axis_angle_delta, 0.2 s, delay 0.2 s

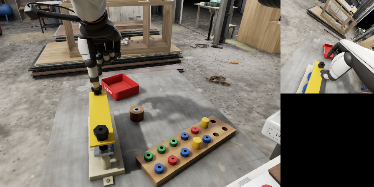R 633 -446 1030, 0 0 -100, -48 -88 0, 45, tips 21 21 176, 21 113 178, 9 62 105, -14 56 92, -30 56 84. Base. Camera 815 68 1284, -48 -71 -52, -83 56 -1

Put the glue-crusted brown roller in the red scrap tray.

position: -2.5 1.1 -0.8; rotation: 0.00 0.00 1.00 11.5; gripper: 4.7; thumb: 0.0 -0.1 0.0; index: 0.0 0.1 0.0; middle: 0.0 0.0 0.0; ring: 0.0 0.1 0.1; little: 0.1 0.0 0.0
base: 0.0 0.0 0.0
